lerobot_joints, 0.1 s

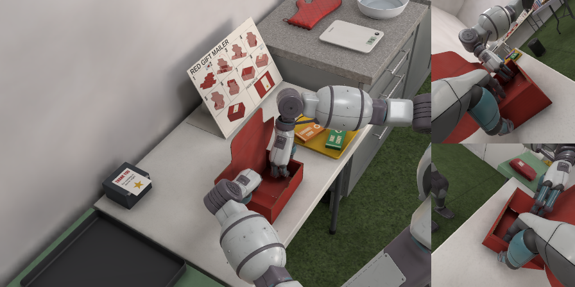R joints 40 25 -35 91 55 -88 -59, 608 -125 31, 1 -25 -97, -4 97 -25, 4, tips 20 43 153, 28 67 153, 5 68 153. L joints 34 30 -31 94 77 -60 -71, 642 68 67, 25 -24 -94, -4 96 -26, 55, tips 21 -15 153, 30 -95 155, 6 -87 154. Torso joints 541. Base. Camera 22 942 1338, 46 -55 -69, -81 -58 -8
{"right_j1.pos": 39.6, "right_j2.pos": 25.4, "right_j3.pos": -34.9, "right_j4.pos": 91.4, "right_j5.pos": 54.9, "right_j6.pos": -87.9, "right_j7.pos": -59.0, "right_grip.pos": 3, "right_thumb_x.pos": 20.0, "right_thumb_y.pos": 43.5, "right_thumb_z.pos": 152.8, "right_index_x.pos": 27.6, "right_index_y.pos": 67.4, "right_index_z.pos": 153.2, "right_middle_x.pos": 5.4, "right_middle_y.pos": 68.1, "right_middle_z.pos": 152.7, "left_j1.pos": 34.1, "left_j2.pos": 29.6, "left_j3.pos": -31.3, "left_j4.pos": 93.5, "left_j5.pos": 76.8, "left_j6.pos": -60.3, "left_j7.pos": -70.8, "left_grip.pos": 46, "left_thumb_x.pos": 21.3, "left_thumb_y.pos": -15.4, "left_thumb_z.pos": 153.4, "left_index_x.pos": 30.2, "left_index_y.pos": -94.5, "left_index_z.pos": 154.7, "left_middle_x.pos": 6.1, "left_middle_y.pos": -87.4, "left_middle_z.pos": 154.2, "t1.pos": 540.6, "forward.pos": 0.0, "left.pos": 0.0, "turn_left.pos": 0.0}

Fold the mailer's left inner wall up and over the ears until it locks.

{"right_j1.pos": 39.7, "right_j2.pos": 25.3, "right_j3.pos": -35.3, "right_j4.pos": 91.1, "right_j5.pos": 54.3, "right_j6.pos": -87.7, "right_j7.pos": -59.1, "right_grip.pos": 0, "right_thumb_x.pos": 24.8, "right_thumb_y.pos": 79.3, "right_thumb_z.pos": 137.3, "right_index_x.pos": 28.8, "right_index_y.pos": 47.3, "right_index_z.pos": 143.9, "right_middle_x.pos": 6.1, "right_middle_y.pos": 61.3, "right_middle_z.pos": 150.2, "left_j1.pos": 36.5, "left_j2.pos": 30.0, "left_j3.pos": -35.5, "left_j4.pos": 95.2, "left_j5.pos": 66.9, "left_j6.pos": -61.9, "left_j7.pos": -64.6, "left_grip.pos": 38, "left_thumb_x.pos": 21.3, "left_thumb_y.pos": -23.2, "left_thumb_z.pos": 152.4, "left_index_x.pos": 29.9, "left_index_y.pos": -89.1, "left_index_z.pos": 154.2, "left_middle_x.pos": 6.1, "left_middle_y.pos": -88.3, "left_middle_z.pos": 154.3, "t1.pos": 540.1, "forward.pos": -0.1, "left.pos": 0.0, "turn_left.pos": 0.0}
